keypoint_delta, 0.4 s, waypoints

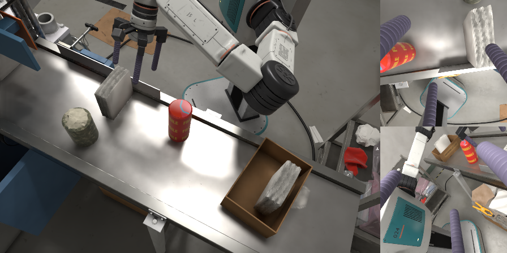R -115 495 925, 44 24 -87, -83 -25 -49, 116. L -116 650 548, -20 90 -39, -91 -2 42, 116. Camera 1803, 6 87 49, 100 -7 0

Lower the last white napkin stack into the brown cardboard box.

R500500501499500499499500499 L437523536502502507496497495
